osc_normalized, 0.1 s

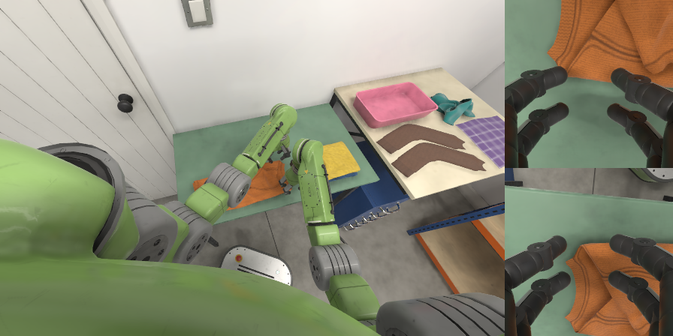R 449 -44 845, 0 -1 -100, -64 77 0, 36, tips 18 -26 147, 18 26 147, -18 26 146, -18 -26 147. L 571 62 845, 0 0 -100, -60 80 0, 36, tips 18 26 146, 18 -26 146, -18 -26 146, -18 26 147. Base. Camera 97 20 1568, 46 15 -87, 30 -95 0

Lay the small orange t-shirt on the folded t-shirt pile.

[-0.002, 0.006, -0.030, -0.002, 0.003, -0.047, 0.43, 0.000, 0.000, 0.000, 0.000, 0.000, 0.000, 0.000, 0.000, 0.000, 0.000, 0.000, 0.000, 0.011, -0.008, -0.031, 0.001, 0.004, -0.023, 0.42, 0.000, 0.000, 0.000, 0.000, 0.000, 0.000, 0.000, 0.000, 0.000, 0.000, 0.000, 0.000, 0.000, 0.000, 0.000]
